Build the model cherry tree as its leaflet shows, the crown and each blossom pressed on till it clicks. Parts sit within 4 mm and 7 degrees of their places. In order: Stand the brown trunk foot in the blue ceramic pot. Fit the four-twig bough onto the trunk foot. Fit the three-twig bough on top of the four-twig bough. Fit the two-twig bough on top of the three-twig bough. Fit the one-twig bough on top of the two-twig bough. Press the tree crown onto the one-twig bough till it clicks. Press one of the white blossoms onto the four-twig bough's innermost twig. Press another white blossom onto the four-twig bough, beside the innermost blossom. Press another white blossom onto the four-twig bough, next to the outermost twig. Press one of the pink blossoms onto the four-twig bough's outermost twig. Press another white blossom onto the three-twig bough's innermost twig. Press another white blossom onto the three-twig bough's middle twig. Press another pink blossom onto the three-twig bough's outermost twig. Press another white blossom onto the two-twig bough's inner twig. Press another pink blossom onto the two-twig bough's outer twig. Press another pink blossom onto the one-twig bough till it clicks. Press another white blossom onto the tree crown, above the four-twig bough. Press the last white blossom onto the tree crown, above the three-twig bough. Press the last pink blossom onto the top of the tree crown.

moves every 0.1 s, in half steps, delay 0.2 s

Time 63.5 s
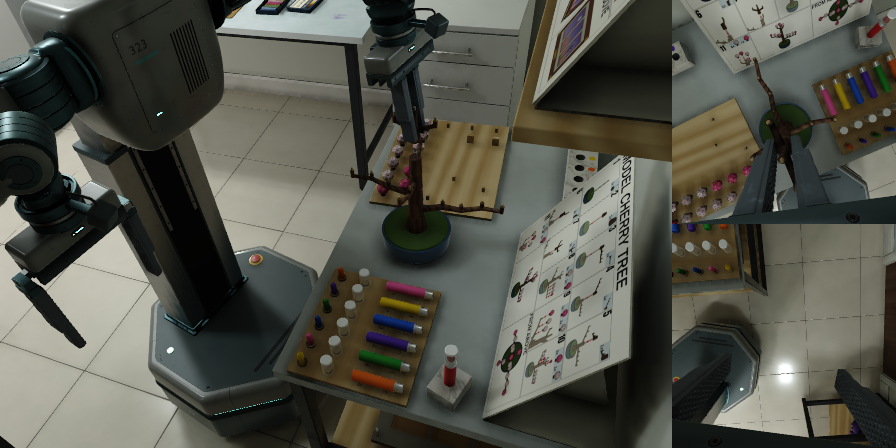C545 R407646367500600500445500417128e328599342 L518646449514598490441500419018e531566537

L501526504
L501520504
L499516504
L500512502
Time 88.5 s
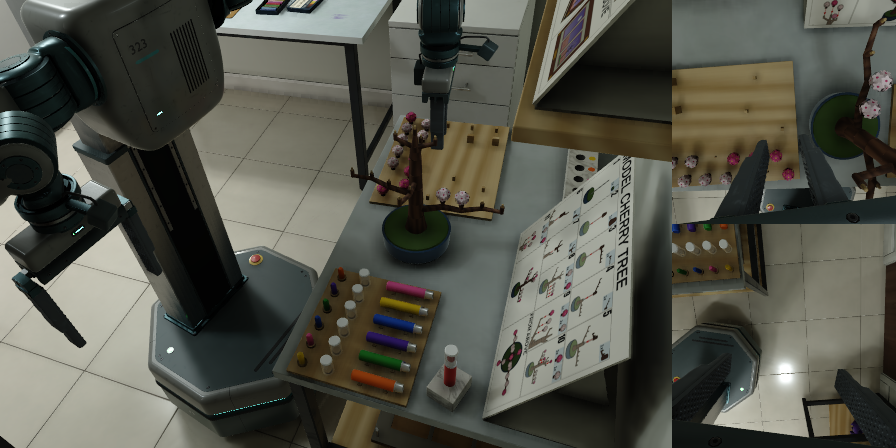C545 R407646367500600500445500417128e328599343 L531672479501600500475500403038e535585560

L421582607500508502500
L427576596
L434568582
L450554560
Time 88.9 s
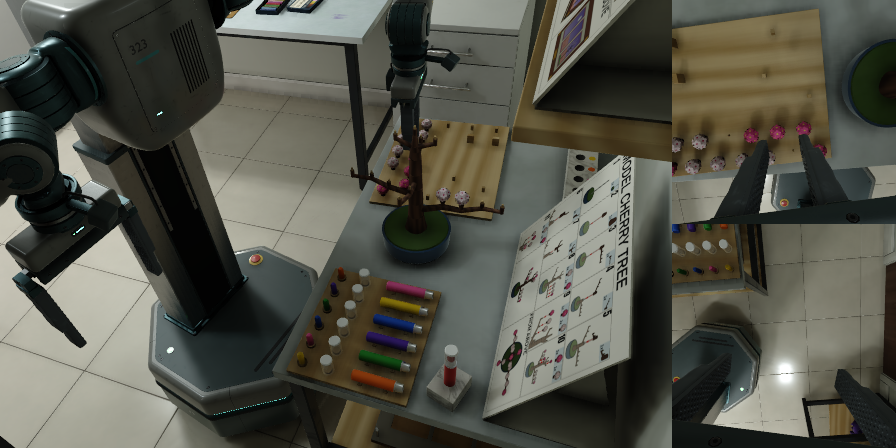C545 R407646367500600500445500417128e328599342 L518686498500600500470500405038e532593577

L464538543
L478522526
L489510512
hold
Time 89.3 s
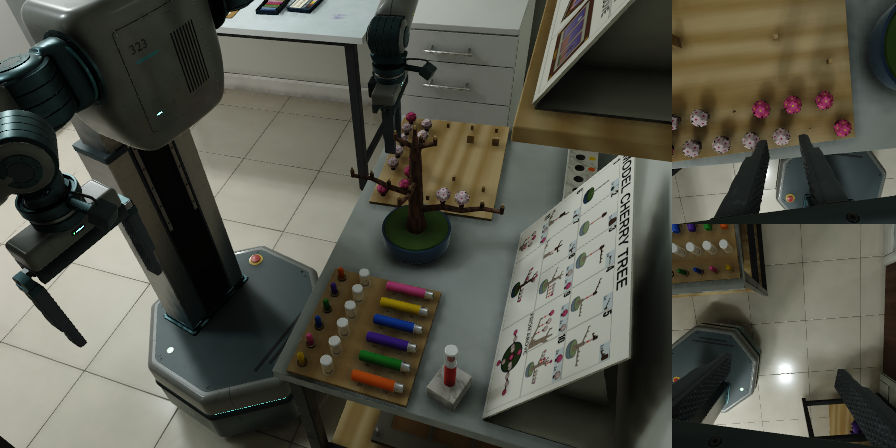C545 R407646367500600500445500417128e328599342 L510695508500600500469500405038e528600587

hold
hold
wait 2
L500514502
L502532502
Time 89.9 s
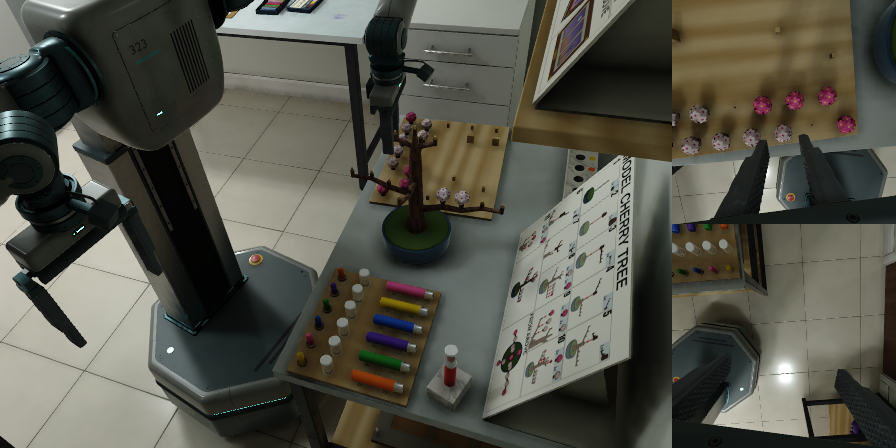C545 R407646367500600500445500417128e328599342 L509696509500600500469500405038e528601587

L502556502e507522485
L504568501
L502564502
L502548502
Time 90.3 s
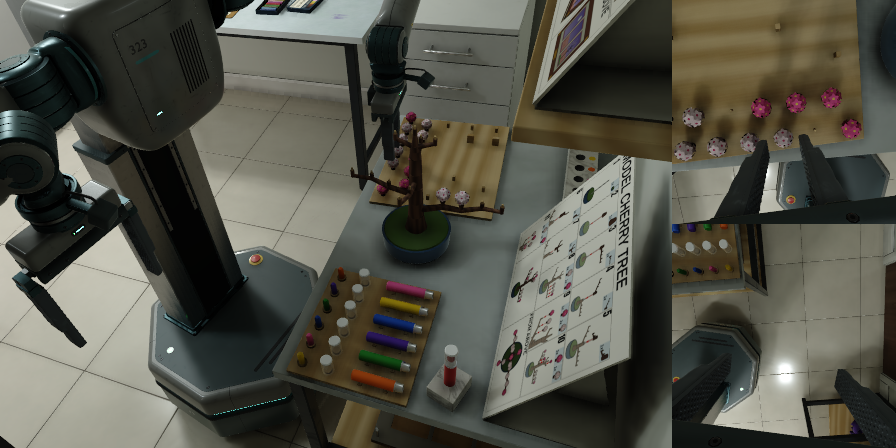C545 R407646367500600500445500417128e328599342 L510704509500600500469500405038e529604585

L500526502
L498512502498502498462
hold
hold
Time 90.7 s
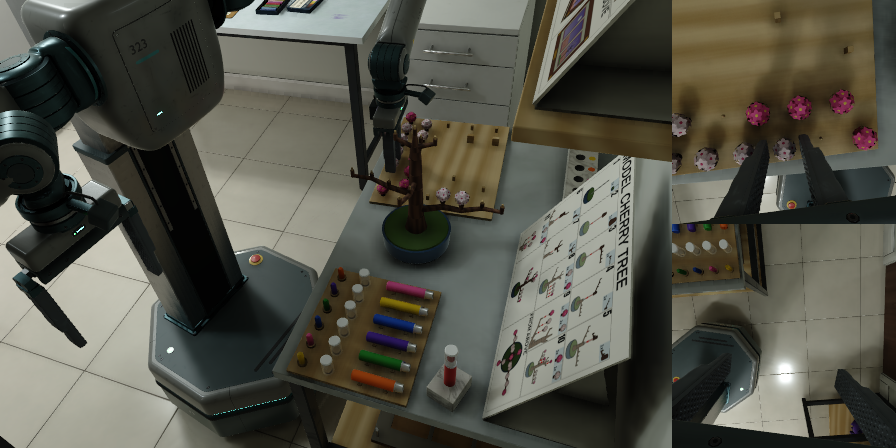C545 R407646367500600500445500417128e328599342 L510710509500600500469500405038e530607584

L500498502500500500500
L500496502
L500486500
L500472498
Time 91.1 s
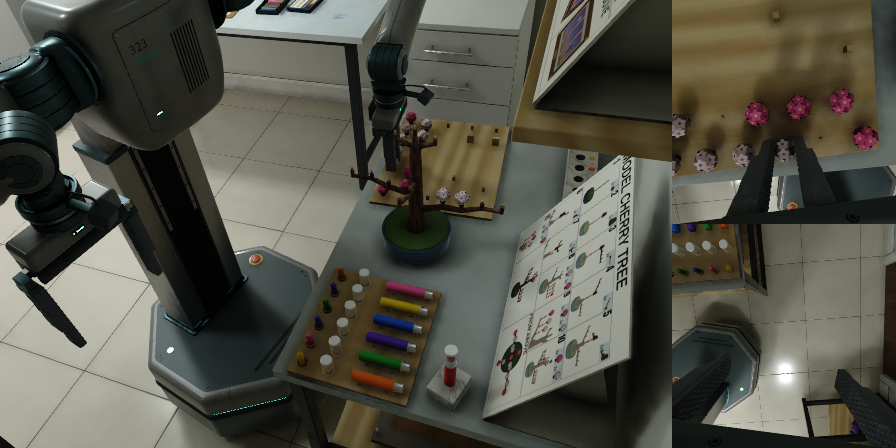C545 R407646367500600500445500417128e328599342 L510710509500600500468500405025e530608584

L508452492
L519436480
L537422461e508454475
L554410444e512446464
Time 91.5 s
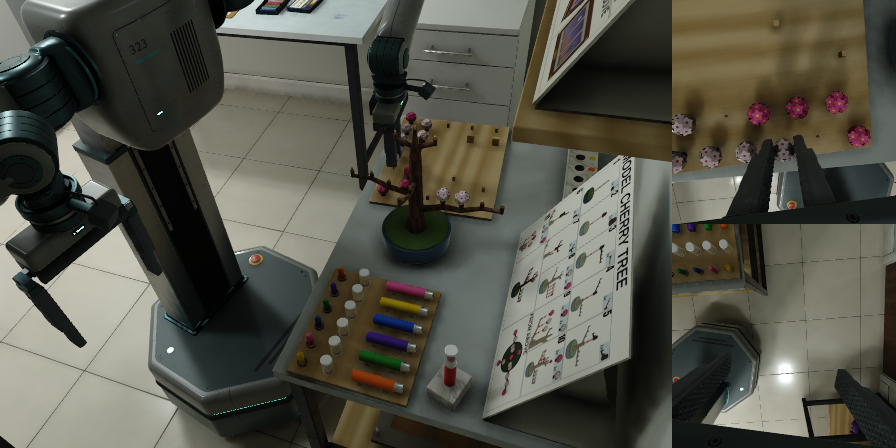C545 R407646367500600500445500417128e328599342 L511704508500600500469500405025e530604584

L565402429500502500500e515440444
L572396418500504500500e516440438
L574398408e517440426
L574402400500504500500
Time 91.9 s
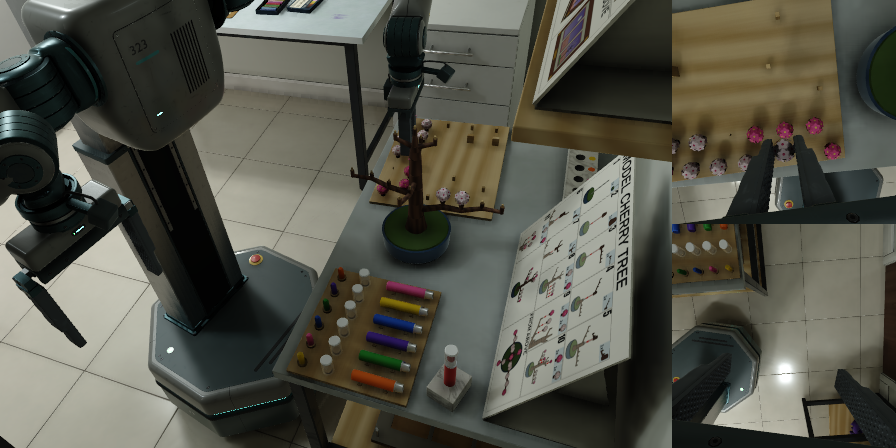C545 R407646367500600500445500417128e328599342 L520691499500600500468500405025e531597580

L568410388
L562420379500504500500
L556434369
L551448364e507478368
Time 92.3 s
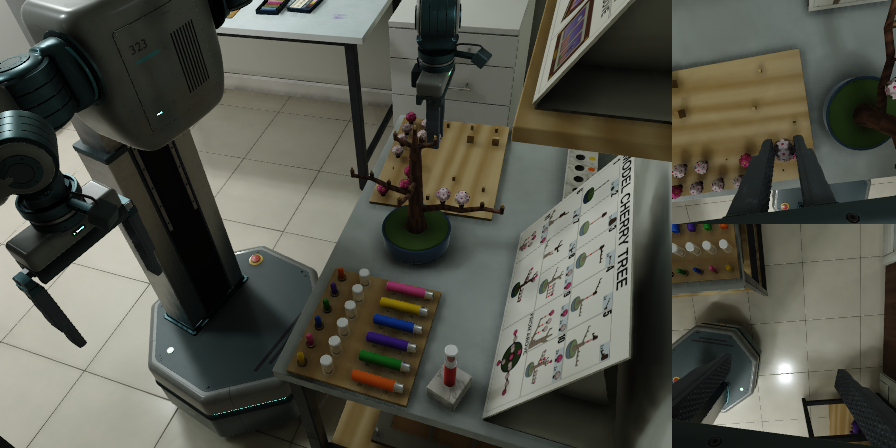C545 R407646367500600500445500417128e328599342 L534673479499600500466500406025e535587561

L548462359498502498500e501482361
L543472362
L536484377
L527492397
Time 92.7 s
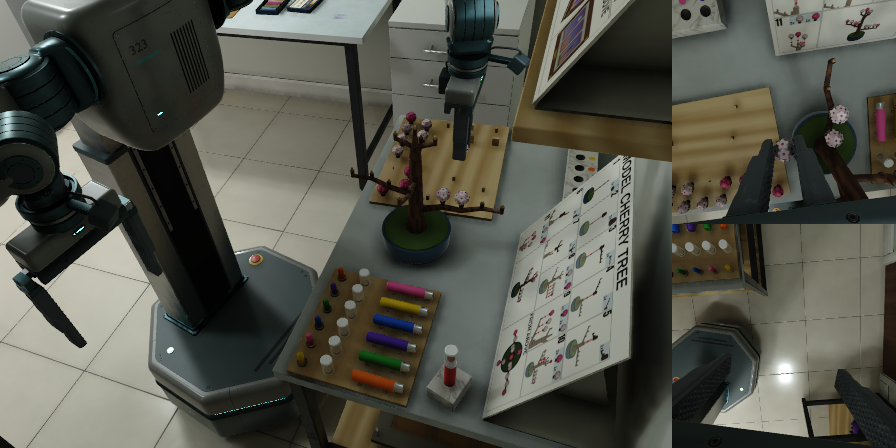C545 R407646367500600500445500417128e328599342 L542666458499600501465500406025e536584545

L521500427
L512502454
L507504477
hold
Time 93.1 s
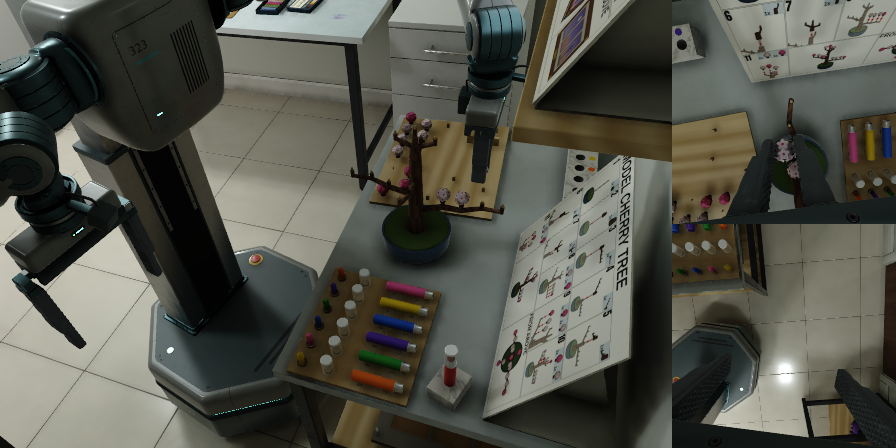C545 R407646367500600500445500417128e328599342 L547665440500600501464501407025e534585524

hold
hold
hold
L501510504
L503520505
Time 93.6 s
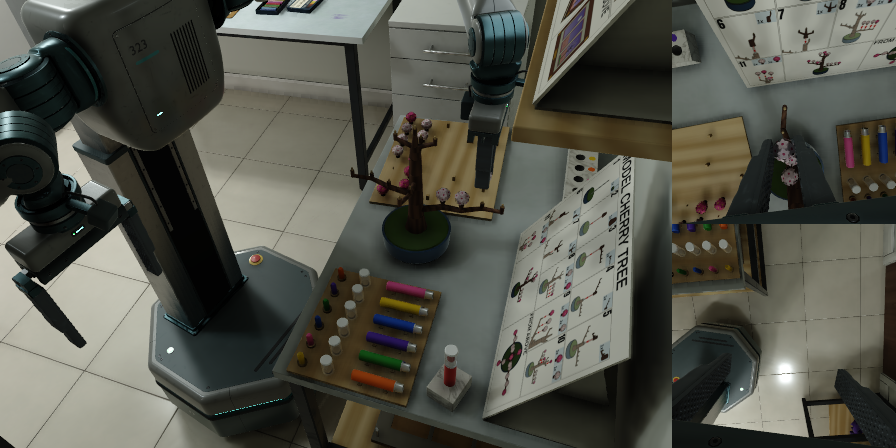C545 R407646367500600500445500417128e328599342 L547665439500600500464500407025e534585522

L503530503502502498500
L503532503
L502534502
L500532502
